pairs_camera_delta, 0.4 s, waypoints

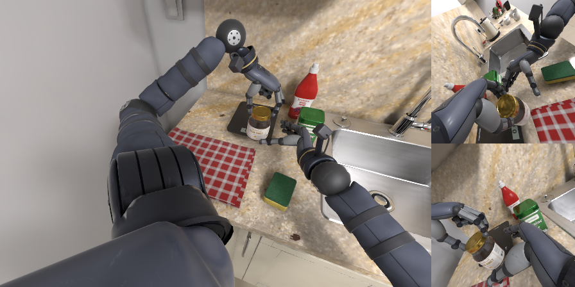R 180 -34 591, -68 -23 70, 70 -50 51, 96, tips 15 -12 123, 21 106 124, 4 106 125, -13 107 122, -28 104 102. L 139 -101 583, 0 71 70, -99 -8 8, 50, tips 15 -15 124, 24 -81 125, 7 -80 125, -10 -42 56, -22 -42 51. Camera 492, 0 -71 -70

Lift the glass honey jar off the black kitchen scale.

R: position x=+0 y=+0 z=+0 grip=-9 thumb thumb_x=+0 thumb_y=+10 thumb_z=+1 index index_x=+0 index_y=-10 index_z=+1 middle middle_x=+0 middle_y=-8 middle_z=+0 ring ring_x=+0 ring_y=-9 ring_z=+0 little little_x=+0 little_y=-6 little_z=+3 | L: position x=+32 y=+22 z=-24 grip=-15 thumb thumb_x=+5 thumb_y=-53 thumb_z=-22 index index_x=-3 index_y=+31 index_z=-8 middle middle_x=-1 middle_y=+27 middle_z=-10 ring ring_x=+0 ring_y=+0 ring_z=+0 little little_x=+0 little_y=+0 little_z=+0
